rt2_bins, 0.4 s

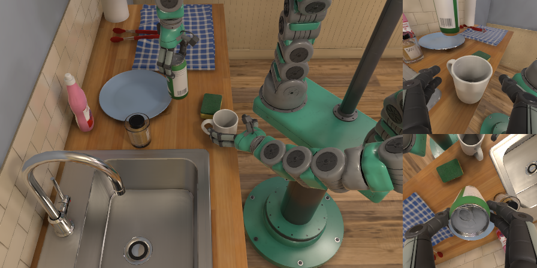R 444 -362 1142, -1 1 -100, 94 34 0, 57, tips 0 -38 145, 12 36 146, -12 35 147. L 402 -164 1003, -16 -91 -38, -99 17 0, 108, tips 0 63 145, 12 -62 147, -12 -61 147. Camera 932 310 1847, -41 -47 -78, -75 66 0

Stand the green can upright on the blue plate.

0 149 56 109 128 128 128 170 128 128 128 128 128 128 128 128 128 170 103 158 128 128 128 29 128 128 128 128 128 128 128 128 128
